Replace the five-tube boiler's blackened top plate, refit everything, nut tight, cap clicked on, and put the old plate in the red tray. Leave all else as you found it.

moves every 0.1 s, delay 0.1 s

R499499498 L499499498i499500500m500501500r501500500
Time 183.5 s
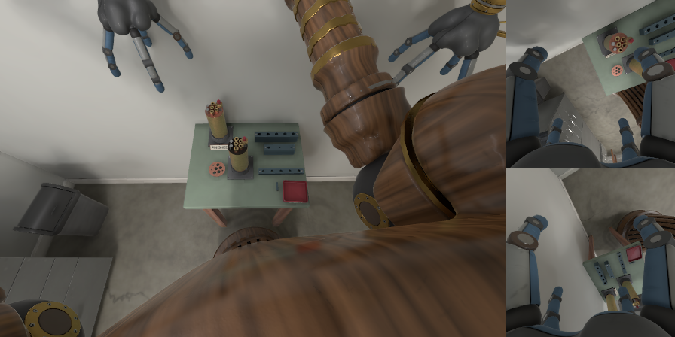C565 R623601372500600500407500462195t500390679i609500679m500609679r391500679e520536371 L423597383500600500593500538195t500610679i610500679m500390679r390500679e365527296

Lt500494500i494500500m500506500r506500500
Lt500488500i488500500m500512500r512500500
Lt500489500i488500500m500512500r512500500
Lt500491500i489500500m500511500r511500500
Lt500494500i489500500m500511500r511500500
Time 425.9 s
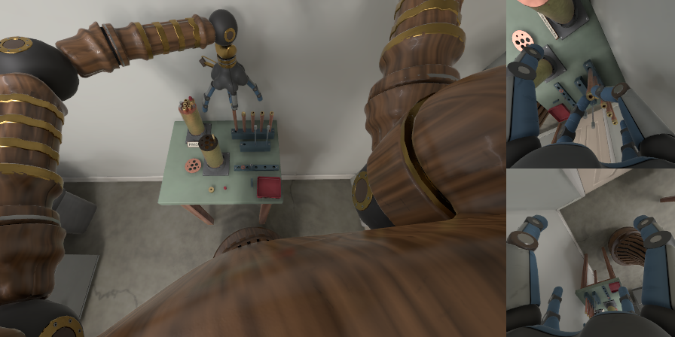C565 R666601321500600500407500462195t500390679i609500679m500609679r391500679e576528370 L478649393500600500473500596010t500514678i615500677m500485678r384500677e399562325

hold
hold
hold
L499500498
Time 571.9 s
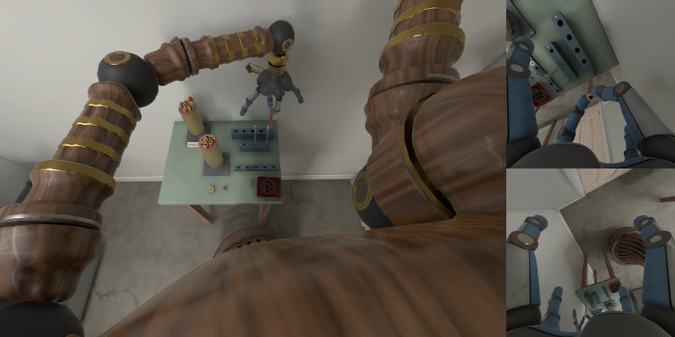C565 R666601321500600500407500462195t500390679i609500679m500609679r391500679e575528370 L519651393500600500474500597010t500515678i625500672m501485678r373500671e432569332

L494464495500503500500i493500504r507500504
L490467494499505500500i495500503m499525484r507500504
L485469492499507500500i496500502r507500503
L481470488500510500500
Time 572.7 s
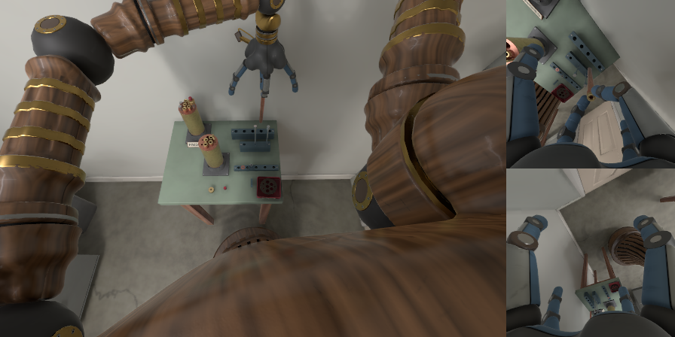C565 R666601321500600500407500462195t500390679i609500679m500609679r391500679e575528370 L503621384500600501503499600010t500515678i615500677m500486678r385500677e413554329

L466470480499518500500e469492491
L465470480499518501500
L465469480499518501500
L465469480499519500500
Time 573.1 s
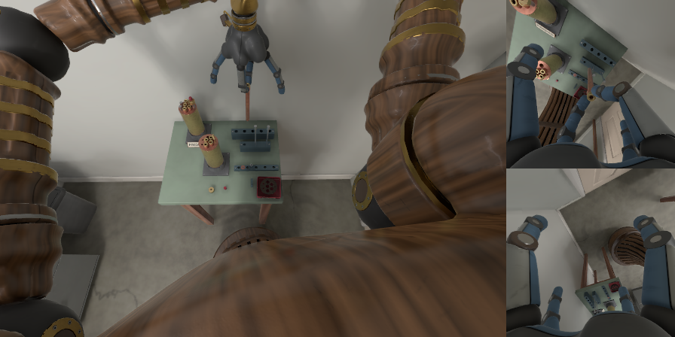C565 R666601321500600500407500462195t500390679i609500679m500609679r391500679e576528370 L488609376500600501530499595010t500515678i615500677m500486678r385500677e398548324

L465469480499519500500
L465470480499518500500
L465474480499518500500
L466478481499519500500e473480480
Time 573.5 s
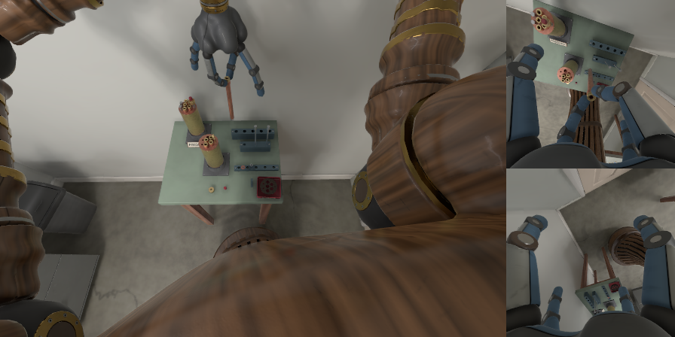C565 R666601321500600500407500462195t500390679i609500679m500609679r391500679e576528371 L475598369500600501553499585010t500515678i615500677m500486678r385500677e383543316

L467487482499518501500e474481479
L469495482499517501500
L473499484499516500500
L477499487500515500500
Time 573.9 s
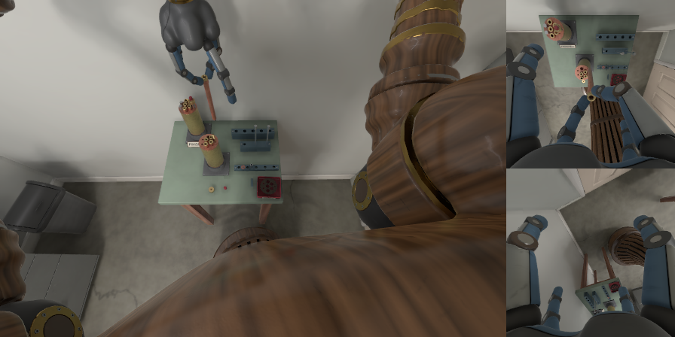C565 R666601321500600500407500462195t500390679i609500679m500609679r391500679e576528371 L461593361500600500576500565010t500515678i615500677m500486678r385500677e372539308

L482499489500513500500
L487499492499510500500
L492499494499507500500
L496502496500505500500
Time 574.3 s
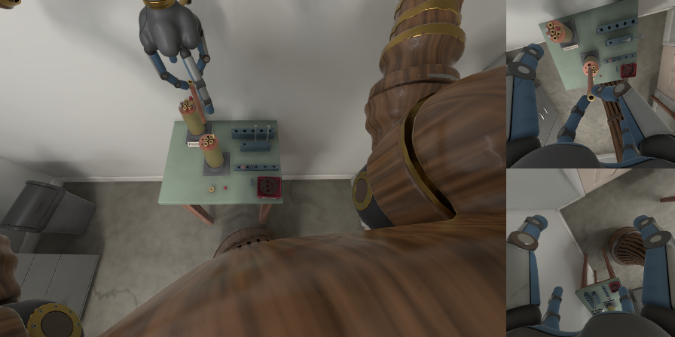C565 R666601321500600500407500462195t500390679i609500679m500609679r391500679e576528371 L455593358500600500585500553010t500516678i615500677m500486678r385500677e367541304

L498516497500503501500m501524484
L498530498
L499532498500501500500
L499525499
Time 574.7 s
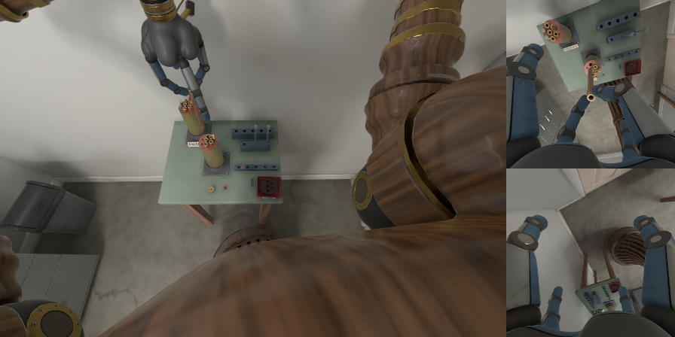C565 R666601321500600500407500462195t500390679i609500679m500609679r391500679e576528371 L454602358499600500587501549010t500515678i615500677m501486678r385500677e366546304

L499513498
hold
Lm498524485
L499499498
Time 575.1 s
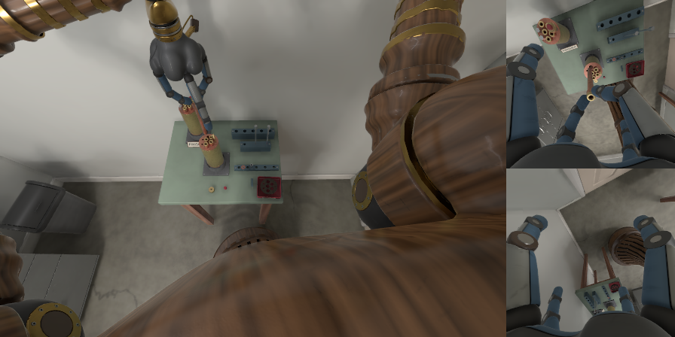C565 R666601321500600500407500462195t500390679i609500679m500609679r391500679e576528371 L454607357500600500587500549010t500515678i615500677m502486678r385500677e365548304

hold
hold
hold
hold
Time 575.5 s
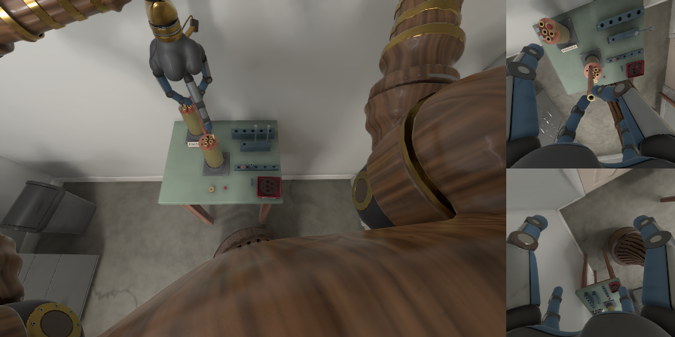C565 R666601321500600500407500462195t500390679i609500679m500609679r391500679e576528371 L454607357500600500587500549010t500515678i615500677m500486678r385500677e365548304

hold
L500499498
L500500498
L500502498
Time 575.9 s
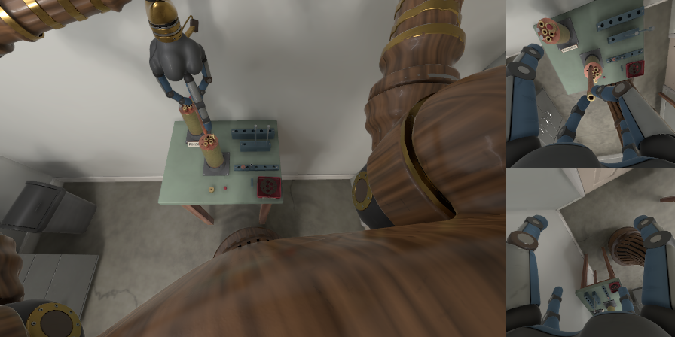C565 R666601321500600500407500462195t500390679i609500679m500609679r391500679e576528371 L454607357500600500587500549010t500515678i615500677m500486678r385500677e365548304

L500504498
L500505498
L500506498
L500506498
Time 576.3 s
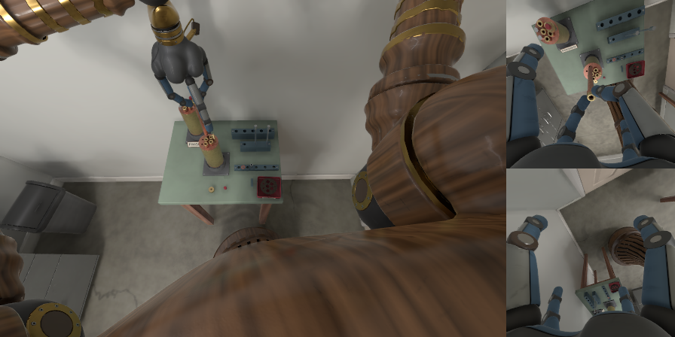C565 R666601321500600500407500462195t500390679i609500679m500609679r391500679e576528371 L455610357500600500587500549010t500515678i615500677m500486678r385500677e365549304

L500504498
L500502498
L500501498
hold
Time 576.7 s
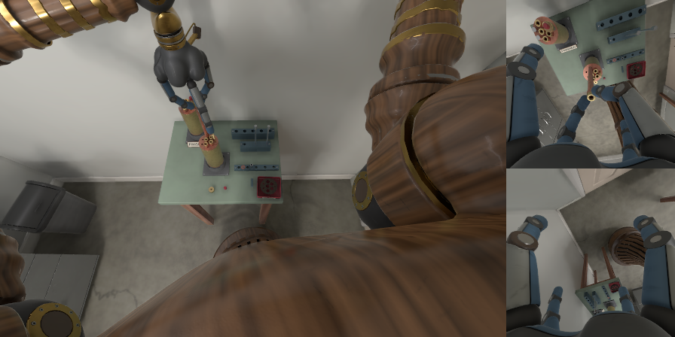C565 R666601321500600500407500462195t500390679i609500679m500609679r391500679e576528371 L455612357500600500587500549010t500515678i615500677m500486678r385500677e365550304

hold
hold
L499499498
hold
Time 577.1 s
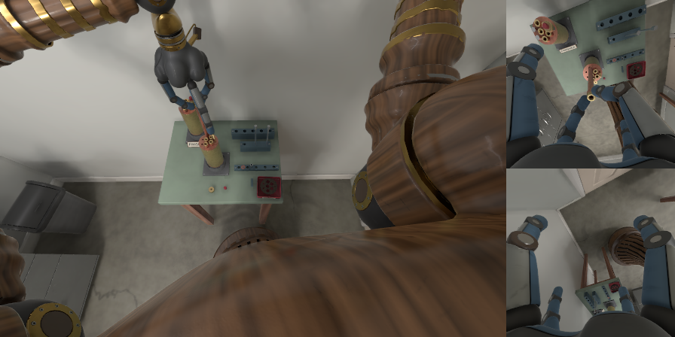C565 R666601321500600500407500462195t500390679i609500679m500609679r391500679e576528371 L455612357500600500587500549010t500515678i615500677m500486678r385500677e365550304

hold
hold
L500500498t500484490m501524484
L500501498
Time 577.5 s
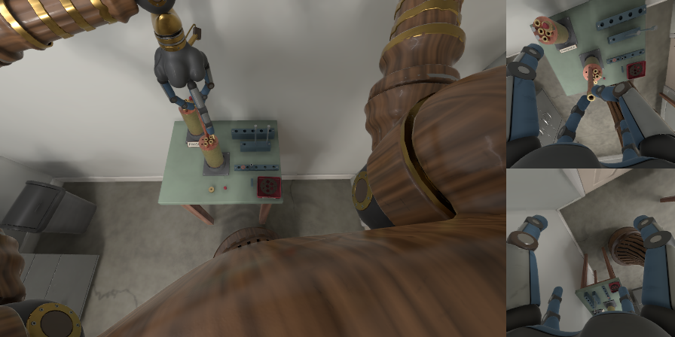C565 R666601321500600500407500462195t500390679i609500679m500609679r391500679e576528371 L455612357500600500587500549010t500515678i615500677m500486678r385500677e365550304

L499501498
L499502498
L499503498
L499503498
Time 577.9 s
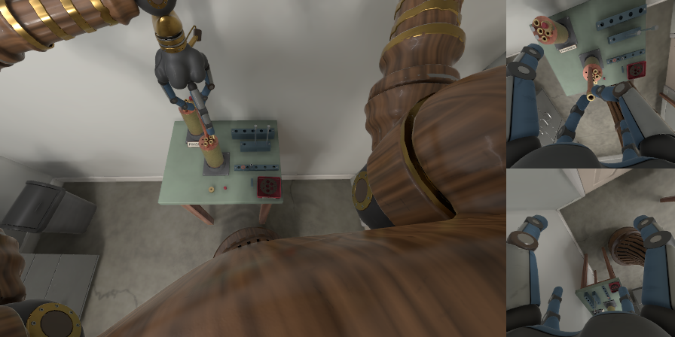C565 R666601321500600500407500462195t500390679i609500679m500609679r391500679e576528371 L455613357500600500587500549010t500515678i615500677m502486678r385500677e365551304

Lm498524484
hold
L500499499
hold
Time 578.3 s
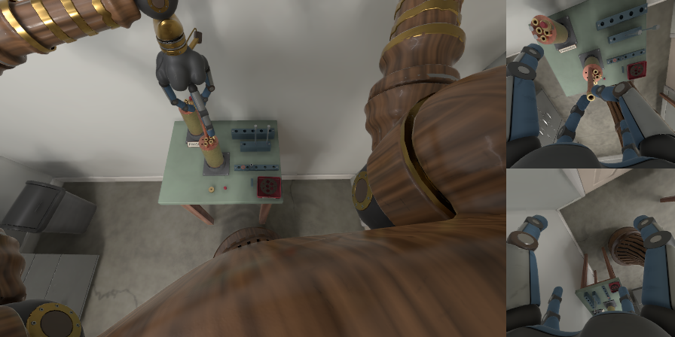C565 R666601321500600500407500462195t500390679i609500679m500609679r391500679e576528371 L455614357500600500587500549010t500515678i615500677m501486678r385500677e365552304

hold
hold
hold
L498504499
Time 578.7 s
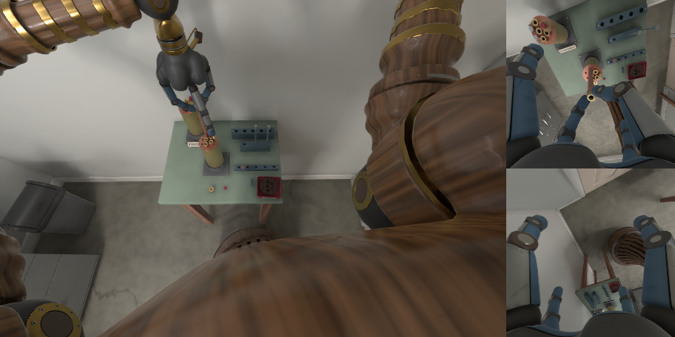C565 R666601321500600500407500462195t500390679i609500679m500609679r391500679e576528371 L455614357500600500587500549010t500515678i615500677m500486678r385500677e365552304

L498510499499500499500
L498518500
L498525501499500499500
L498534500e501524502
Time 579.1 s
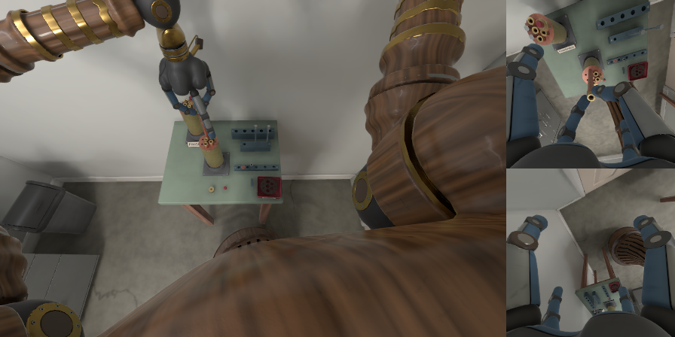C565 R666601321500600500407500462195t500390679i609500679m500609679r391500679e576528371 L454624358501600498587500549010t500515678i615500677m500486678r385500677e365556304

Re498501501 L499541499e501528501
L499545497
L499544497
L499536498
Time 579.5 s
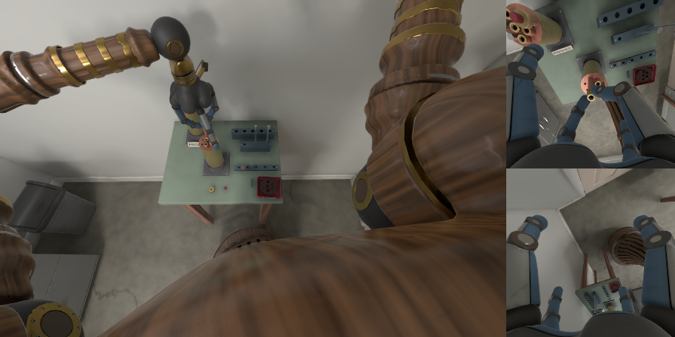C565 R666601321500600500407500462195t500390679i609500679m500609679r391500679e576528371 L454642358501600498587500549010t500515678i615500677m500486678r385500677e365568304

L500527498
L500517498
L499510499
L499507499
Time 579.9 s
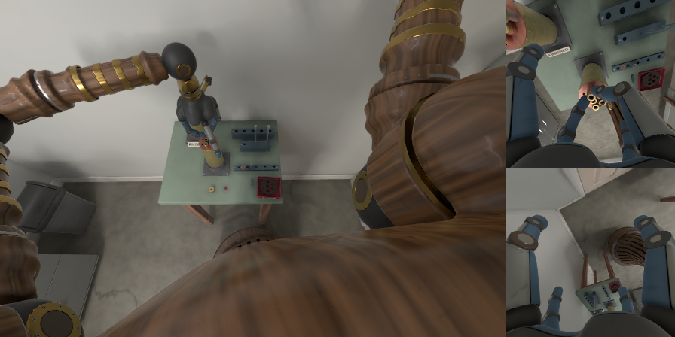C565 R666601321500600500407500462195t500390679i609500679m500609679r391500679e576528371 L454651358501600498587500549010t500515678i615500677m500486678r385500677e365573304

L499506498m501524485
hold
hold
hold
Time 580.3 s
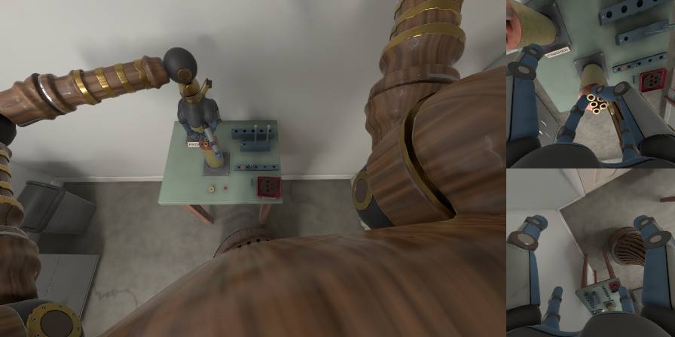C565 R666601321500600500407500462195t500390679i609500679m500609679r391500679e576528371 L454653358501600498587500549010t500515678i615500677m502486678r385500677e365574304

hold
L499500498m498524485
L499501498
L499502498
